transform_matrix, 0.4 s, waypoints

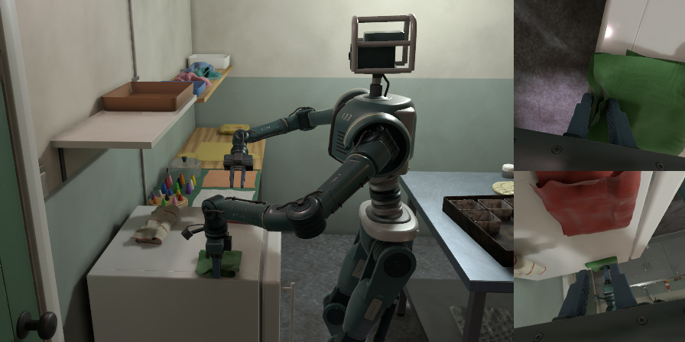R 486 -175 128, 0 77 -64, -100 0 0, 28. L 499 271 14, 0 -2 -100, 2 -100 2, 22. Base. Camera 291 1581 773, 7 -95 -32, -100 -7 0
right matrix: 0.002 -1.000 -0.004 0.486 -0.640 -0.004 0.768 -0.175 -0.768 0.001 -0.640 0.128; gripper: 0.028
left matrix: 1.000 0.021 -0.001 0.499 0.021 -1.000 -0.015 0.271 -0.002 0.015 -1.000 0.014; gripper: 0.022
base: 0.000 0.000 0.000

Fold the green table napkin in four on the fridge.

right matrix: 0.001 -1.000 -0.005 0.487 -0.641 -0.004 0.768 -0.175 -0.768 0.002 -0.641 0.128
left matrix: 1.000 0.021 -0.006 0.498 0.021 -1.000 -0.009 0.269 -0.007 0.009 -1.000 0.010; gripper: 0.017
